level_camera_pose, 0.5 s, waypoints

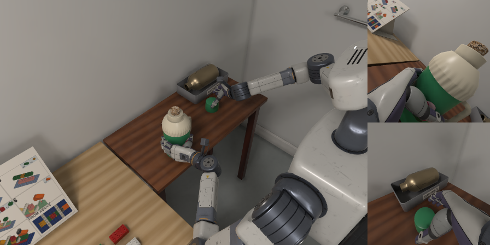R 125 944 1078, -56 82 12, 21 0 98, 92, tips 15 -7 124, 21 100 125, 4 100 126, -13 100 121, -28 100 104. L -52 924 807, -13 25 96, 99 2 13, 96, tips 18 13 123, 23 -109 122, 5 -108 125, -11 -107 121, -28 -102 104. Base. Camera 1010, -2 72 70, 100 3 0
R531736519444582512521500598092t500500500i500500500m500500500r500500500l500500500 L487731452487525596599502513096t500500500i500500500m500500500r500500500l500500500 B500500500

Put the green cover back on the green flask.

R529743520444582512521500598092t500499500l500499501 L487731452487525596599502513091t495458501i499534505m500524501r500514503
